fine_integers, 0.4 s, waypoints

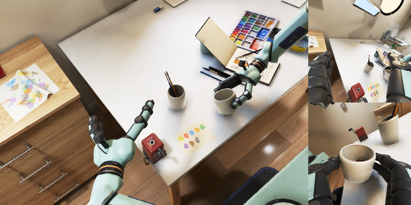R 510 -44 75, -7 96 -27, 85 -8 -52, 81, tips 0 -58 177, 15 45 177, -15 46 177. L 561 373 345, 77 -58 -25, -49 -80 34, 152, tips 0 92 177, 15 -91 178, -15 -91 178. Camera 165 466 975, 49 -26 -83, -60 -80 -10
51012,-4380,7465,-16265,-9720,-6468,8120,0,-5842,17681,1517,4473,17654,-1517,4583,17691,56094,37301,34475,20867,-3048,14243,15230,0,9206,17655,1517,-9065,17799,-1517,-9065,17799

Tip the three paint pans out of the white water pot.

52703,-3958,7831,-17431,-5992,-1478,6655,0,-4757,17671,1517,3712,17544,-1517,3711,17561,56083,37296,34484,20860,-3052,14239,15230,0,9206,17655,1517,-9065,17798,-1517,-9065,17798
